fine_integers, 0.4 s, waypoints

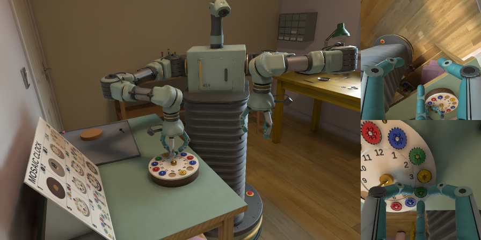R 439 -137 844, -1 0 -100, -100 -9 0, 32, tips 0 -25 135, 20 12 134, -21 12 134. L 411 189 947, 0 0 -100, 90 44 0, 80, tips 0 48 147, 42 -24 147, -41 -24 146. Base. Camera 1308 112 1368, -89 -22 -39, -21 97 -6
43870,-13691,84410,23220,-21118,-66,3192,0,-2490,13482,2031,1168,13422,-2054,1153,13382,41089,18857,94659,-16603,-26657,78,7967,0,4814,14666,4162,-2384,14664,-4110,-2361,14644,0,0,0

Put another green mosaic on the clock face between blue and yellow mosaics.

43754,-13693,85143,23221,-21117,-68,2437,0,-1977,13287,1732,974,13231,-1787,1010,13244,40997,18867,94720,-16605,-26666,50,7981,0,4842,14632,4131,-2357,14693,-4073,-2296,14644,-9,2,0
